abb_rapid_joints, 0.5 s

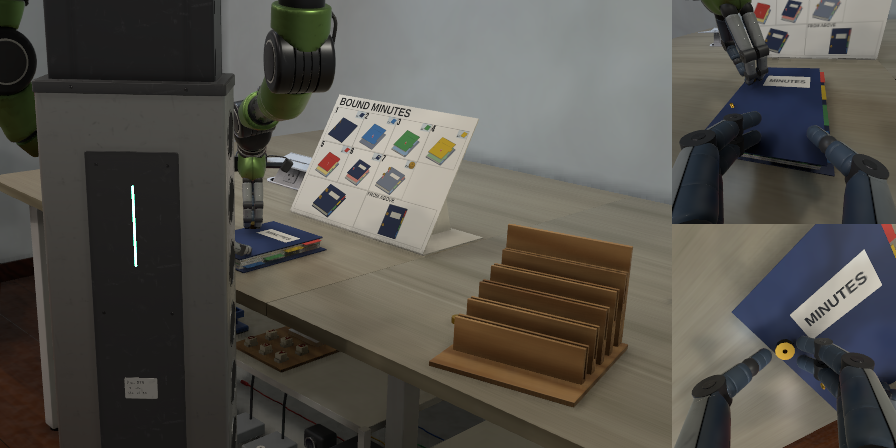R joints -18 0 72 -11 -35 -163, 478 -102 47, -3 0 -100, -99 -14 3, 27, tips 0 -22 145, 12 22 147, -12 21 147. L joints -50 -12 57 125 -31 -42, 318 -77 42, 76 -51 -40, -60 -79 -15, 50, tips 0 34 146, 12 -33 147, -12 -33 147. Torso joints 795. Base. Camera -1341 -254 565, 96 -1 -28, -1 -100 2
T_ROB_R: MoveAbsJ [-18.1,-0.1,72.4,-10.9,-34.9,-163.0], vmax, fine, tool0;
T_ROB_R: g_MoveTo 26.7;
T_ROB_R: Set_thumb [0.0,-22.2,145.4];
T_ROB_R: Set_index [11.5,21.9,146.9];
T_ROB_R: Set_middle [-11.5,21.1,146.6];
T_ROB_L: MoveAbsJ [-49.9,-12.3,56.7,125.3,-31.2,-42.4], vmax, fine, tool0;
T_ROB_L: g_MoveTo 49.6;
T_ROB_L: Set_thumb [0.0,34.0,145.5];
T_ROB_L: Set_index [11.5,-32.8,146.7];
T_ROB_L: Set_middle [-11.5,-32.6,146.6];
Set_torso [795.4];
Set_base [0.0,0.0,0.0];

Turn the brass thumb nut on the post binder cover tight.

T_ROB_R: MoveAbsJ [-17.9,0.1,71.6,-11.3,-34.3,-162.3], vmax, fine, tool0;
T_ROB_R: g_MoveTo 15.2;
T_ROB_R: Set_thumb [0.0,-17.2,145.4];
T_ROB_R: Set_index [11.5,15.9,146.9];
T_ROB_R: Set_middle [-11.5,16.1,146.6];
T_ROB_L: MoveAbsJ [-50.2,-12.1,56.2,125.0,-30.1,-42.4], vmax, fine, tool0;
T_ROB_L: g_MoveTo 55.5;
T_ROB_L: Set_thumb [0.0,40.0,146.5];
T_ROB_L: Set_index [11.5,-32.9,146.7];
T_ROB_L: Set_middle [-11.5,-32.9,146.7];
Set_base [0.0,0.2,0.0];
